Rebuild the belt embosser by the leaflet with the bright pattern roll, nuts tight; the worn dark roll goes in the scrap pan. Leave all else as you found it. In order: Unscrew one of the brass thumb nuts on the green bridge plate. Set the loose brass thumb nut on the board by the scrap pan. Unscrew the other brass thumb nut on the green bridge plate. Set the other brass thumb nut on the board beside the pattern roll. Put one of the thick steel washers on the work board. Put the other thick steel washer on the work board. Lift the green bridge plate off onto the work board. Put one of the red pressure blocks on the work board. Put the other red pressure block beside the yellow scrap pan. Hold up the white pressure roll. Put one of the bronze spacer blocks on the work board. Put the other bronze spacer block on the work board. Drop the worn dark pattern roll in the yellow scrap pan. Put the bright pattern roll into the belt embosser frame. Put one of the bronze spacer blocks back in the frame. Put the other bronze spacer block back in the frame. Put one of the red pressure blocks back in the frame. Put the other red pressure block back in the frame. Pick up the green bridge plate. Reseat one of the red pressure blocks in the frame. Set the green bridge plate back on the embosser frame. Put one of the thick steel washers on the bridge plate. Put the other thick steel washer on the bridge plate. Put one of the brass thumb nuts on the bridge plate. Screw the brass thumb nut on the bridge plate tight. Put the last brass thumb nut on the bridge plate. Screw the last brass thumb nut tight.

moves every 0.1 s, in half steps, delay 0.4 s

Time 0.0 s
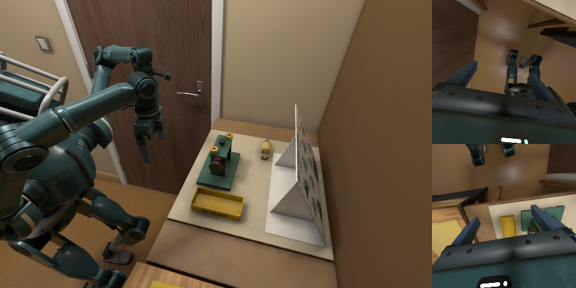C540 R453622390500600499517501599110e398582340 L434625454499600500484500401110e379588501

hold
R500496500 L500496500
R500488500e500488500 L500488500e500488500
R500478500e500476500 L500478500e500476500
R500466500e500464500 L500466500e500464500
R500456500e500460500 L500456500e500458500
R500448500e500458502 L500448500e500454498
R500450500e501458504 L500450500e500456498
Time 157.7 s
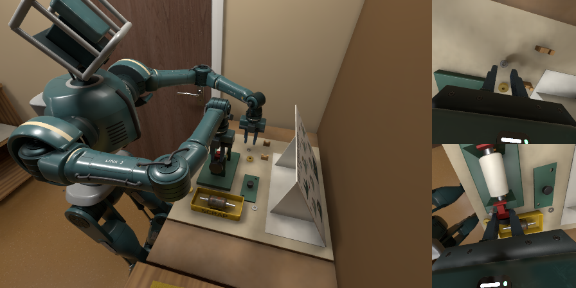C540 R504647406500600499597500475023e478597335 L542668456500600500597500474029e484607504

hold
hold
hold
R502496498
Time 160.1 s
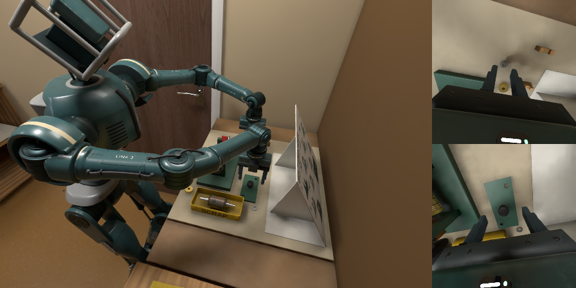C540 R537666398500600500597500475075e478606350 L542668456500600500597500474029e484607504

hold
R500522500
R500544500
R498554502
R500546500
R500530500
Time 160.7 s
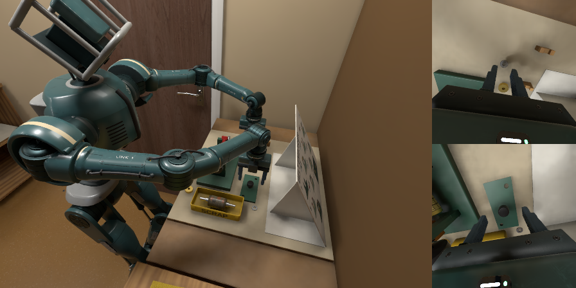C540 R537667398500600500597500475075e478606350 L542668456500600500597500474029e484607504

R500512500
hold
hold
R500500500500500500478
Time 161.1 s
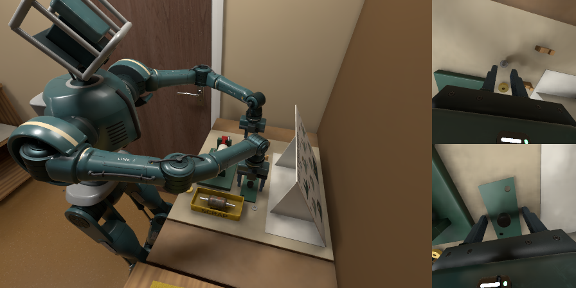C540 R537677398500600500597500475075e478611352 L542668456500600500597500474029e484607504

hold
hold
hold
R500496500
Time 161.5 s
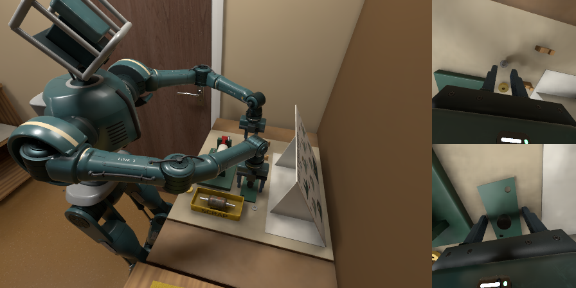C540 R537677398500600500597500475071e478611352 L542668456500600500597500474029e484607504

R500476500
R500448500
R500416500
R498394502
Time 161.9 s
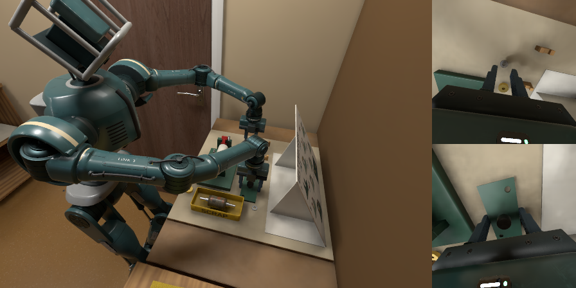C540 R537677398500600500597500475062e478611352 L542668456500600500597500474029e484607504

R491386511
R477394521
R460408535
R446422548
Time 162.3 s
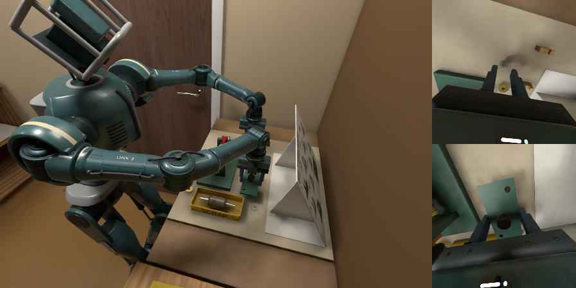C540 R537662398500600500597500475062e479604349 L542668456500600500597500474029e484607504

R434440561
R427454568
R423460571
R426468566
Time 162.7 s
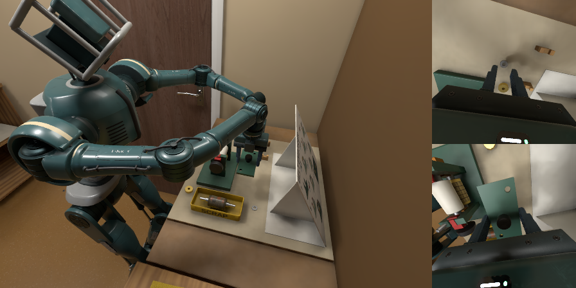C540 R529643405501600500597500475062e479594348 L542668456500600500597500474029e484607504

R444494548
R466518528
R486524512
R493512507
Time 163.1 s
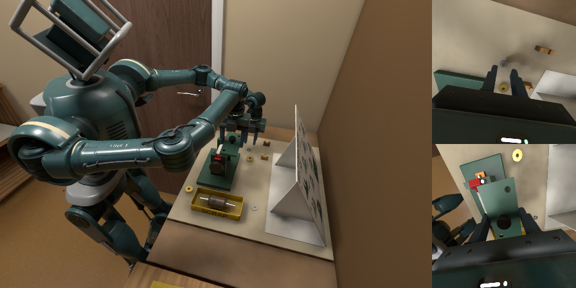C540 R513635419501600500597499475062e479590352 L542668456500600500597500474029e484607504

hold
hold
hold
hold
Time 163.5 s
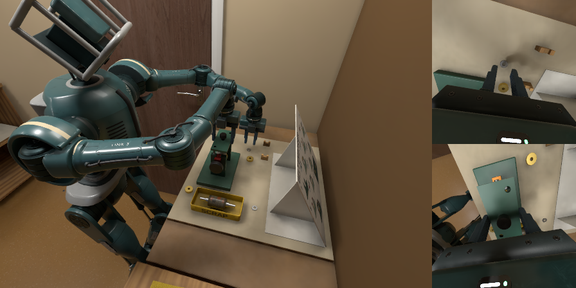C540 R509638423500600500597500475062e479592354 L542668456500600500597500474029e484607504

hold
R500500500
R500506500
R498512500
R498516500
hold
R500504498
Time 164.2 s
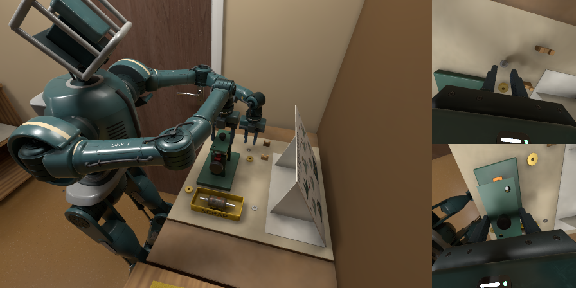C540 R508639424500600500597500475062e479592354 L542668456500600500597500474029e484607504

R500502498498500502500
hold
hold
R500492500
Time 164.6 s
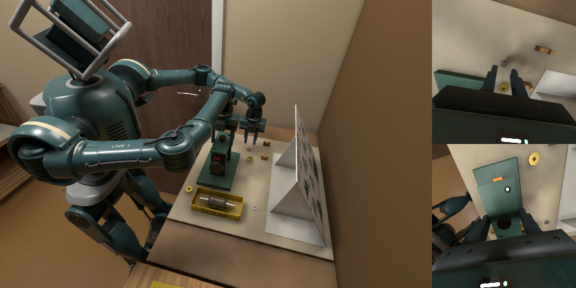C540 R508641424501600501597500475062e479593353 L542668456500600500597500474029e484607504

R500484500
R500482500
R500486500
hold
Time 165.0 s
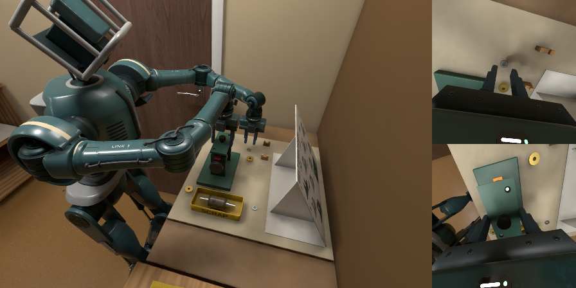C540 R508641423500600501597500475062e479593354 L542668456500600500597500474029e484607504

hold
hold
hold
hold
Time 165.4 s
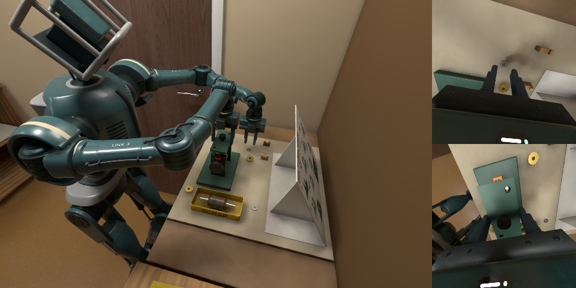C540 R508639423500600500597500475062e479592354 L542668456500600500597500474029e484607504

R492486481 L500476500
R487476460 L498450498
R478478429 L493420493
R471490408 L486406486500500500493
R466498395 L471406474504500498500
R466500395 L455420458510500497500
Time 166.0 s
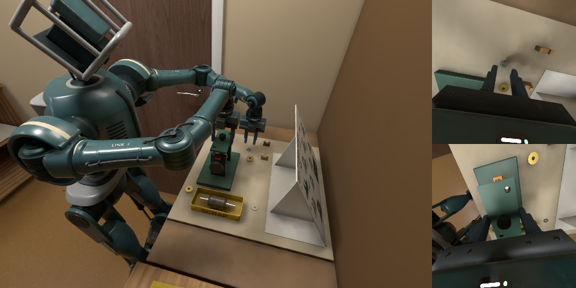C540 R508637421500600500597500475062e479591350 L542665456500600500597500474029e484605504

R466500397 L438442444517500496500
R466498397 L431462437521500496500e518470468
R466498395 L425476433521500496500e521462458
R468498395 L426480431521500494500e520444450
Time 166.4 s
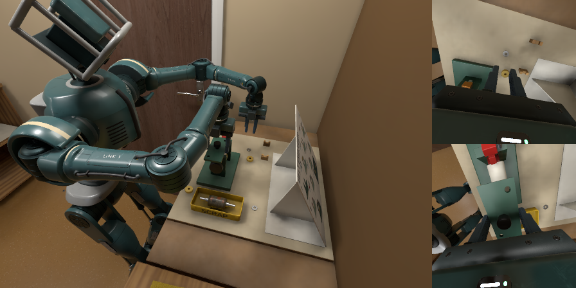C540 R502636402500600500597500475062e476592328 L537646452501600502597500474022e485597504

R468498397 L424482430521500494500e520430436
R467498401 L429486437521500496500e514424431
R473498420 L450508460512498497500e506444450
R481500443 L472528483506498499500
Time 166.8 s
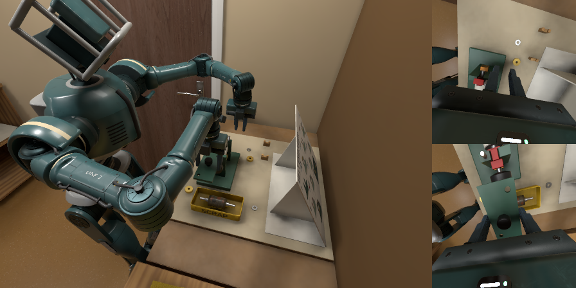C540 R495636380500600500597500475062e466593307 L523639439504599516597500474022e489589496

R491498473 L488526497
L496514500
hold
hold
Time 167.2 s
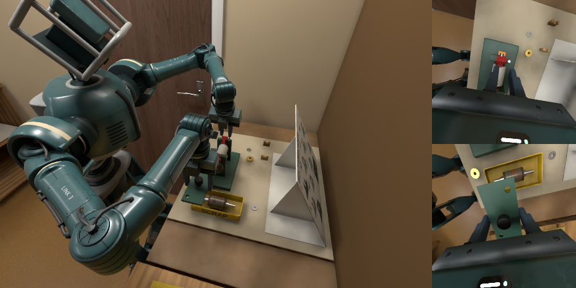C540 R489636361500600500597500475062e455594293 L510638428508596528597500475022e491578486

L500500500
hold
hold
L500512504
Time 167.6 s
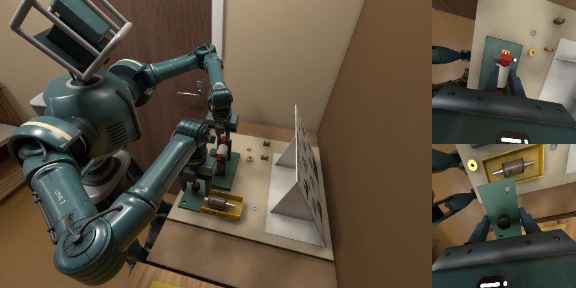C540 R489636359500600500597500475062e454595293 L509641428507596529597500475022e491579485

L501526508
L503532510
L503530510500502502500
L501520506
L500510502
hold
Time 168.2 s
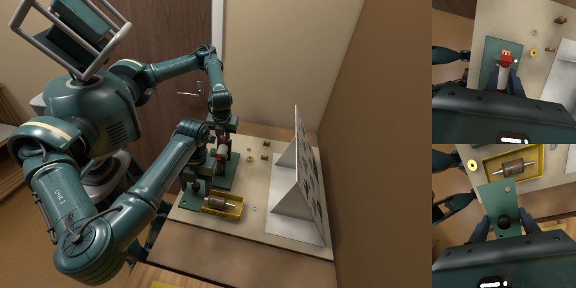C540 R489636359500600500597500475062e454595293 L509644429507596529597500475022e491581486

hold
L500500500500500498485
hold
hold
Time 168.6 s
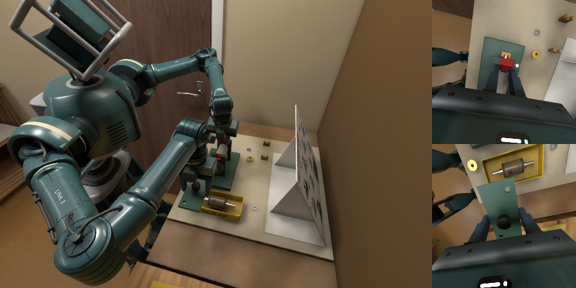C540 R489636359500600500597500475062e454595293 L509648430506596528597501474022e491583487

hold
hold
hold
L498478498
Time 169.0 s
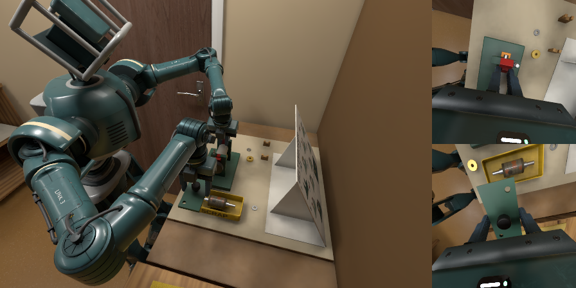C540 R489636359500600500597500475062e454595293 L510648430507596529597500474012e491583487

L497456494
L499442494
L500442498498500502500
L507454509485500504500
L516476522473500507500
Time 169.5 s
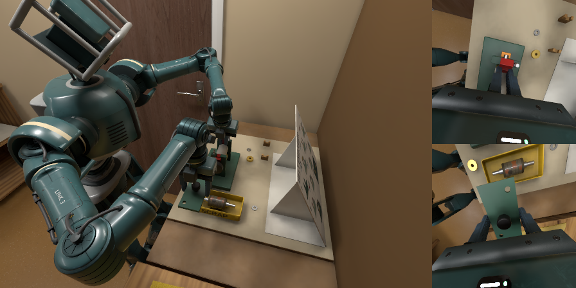C540 R489637359500600500597500475062e454595293 L509645429507596528597500474011e491581487

L526506537454500513500
L533530548440500517500
R500498500 L538544557431500518500e436566613
L539548559431500518500
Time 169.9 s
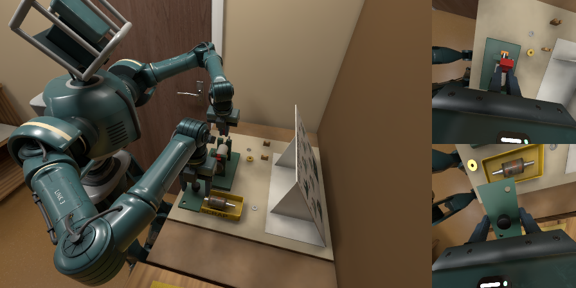C540 R489637359500600500597500475062e454595293 L510635430506597522597500474011e488579493

L536546553431500518500
L531546546434500516500
L527554544444498511500
R500496500 L524566537461498507500
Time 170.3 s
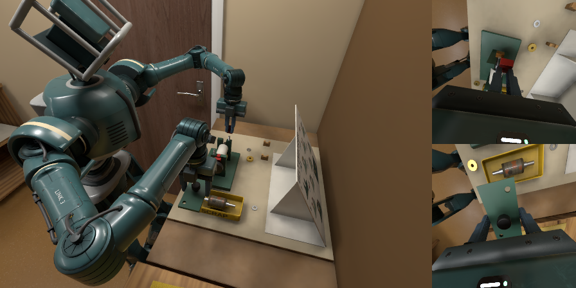C540 R489637359500600500597500475062e454595293 L517641440493597478597501474011e476592515

L519582528479500504500
L512596520
L507590511
L502570504e512518487
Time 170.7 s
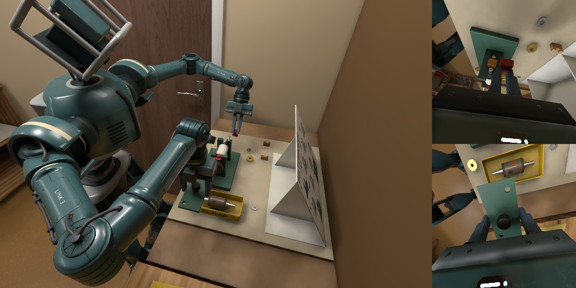C540 R489637359500600500597500475062e454595293 L524652450484578439597500475011e468603522

L500542500
L500518500
hold
hold
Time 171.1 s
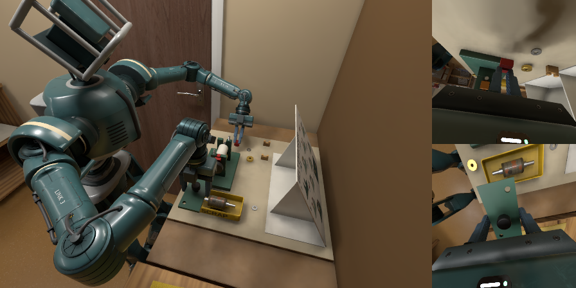C540 R489637359500600500597500475062e454595293 L526670453483574434597500475011e470610520

hold
L500500500500500500500
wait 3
L500500500500500500513
hold
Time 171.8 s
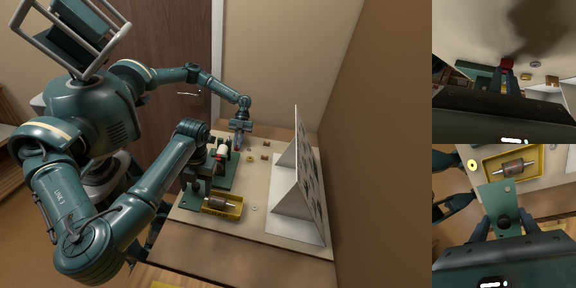C540 R489637359500600500597500475062e454595293 L526674453483574435597499475011e470610520

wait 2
L500492502
L501472510
L502462516510500499510
L502472516537500492500
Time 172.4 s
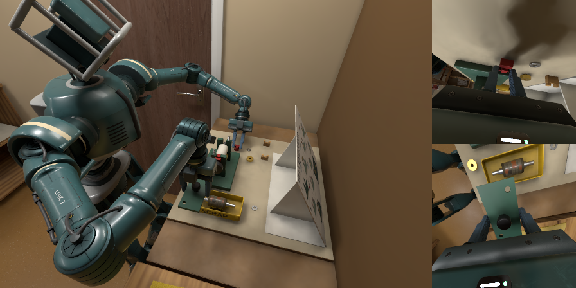C540 R489637359500600500597500475062e454595293 L526674453483574435597499475024e470610520

L502488514560500485500
L505494513569500482500
L506496515567500482500
L507496513558500485500
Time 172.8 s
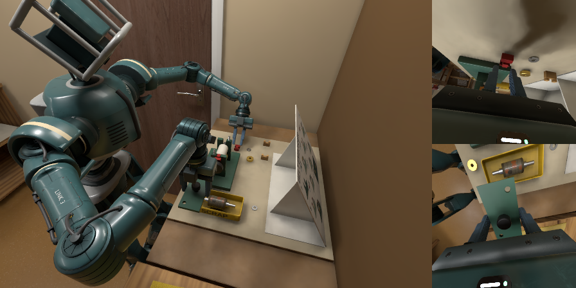C540 R489636359500600500597500475062e454595293 L527669456484578439597500475033e470606521

L503496510546498487500
L501498506527498493500
Re500500500 L500498504512500497500e509488489
L500500502
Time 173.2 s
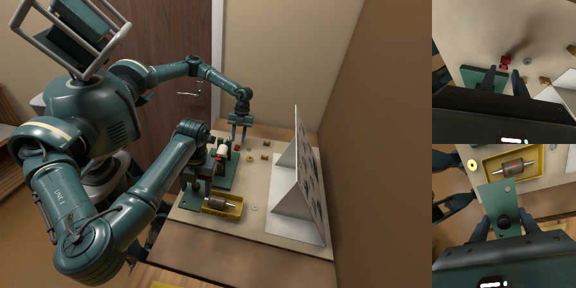C540 R489637359500600500597500475062e454595293 L528667459495598482597500474034e475599516

hold
hold
hold
hold
